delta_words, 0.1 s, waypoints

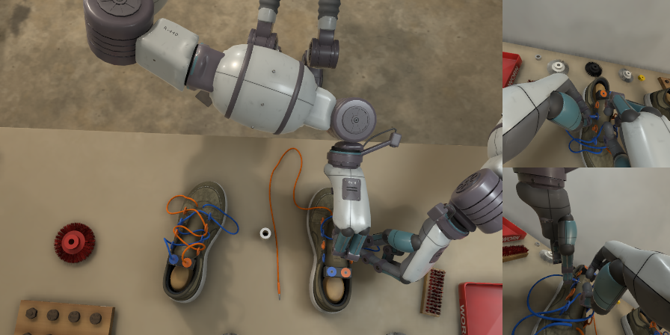R 167 908 96, -10 86 -50, -1 -50 -86, 3, tips 24 41 134, 27 75 136, 9 55 92. L 218 920 88, -69 68 24, -8 -40 91, 0, tips 21 -48 153, 25 -68 156, 9 -55 79. Base. Camera 1023, -1 96 27, 100 1 0

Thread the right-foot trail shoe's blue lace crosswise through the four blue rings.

R right 2 down 7 near 4 tipaway 1 ccw 1 open 1t500499500i501500500m500500499 L left 7 up 2 tipaway 0t502485495i503516494m500500500 B500500500
